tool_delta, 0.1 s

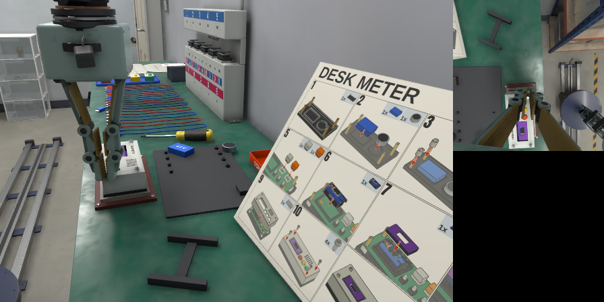R -214 267 544, -1 100 0, -99 -1 -13, 7. Base. Camera 346, 1 40 92, 100 -1 0

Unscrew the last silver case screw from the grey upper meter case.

R499497500501501464498 B500500500
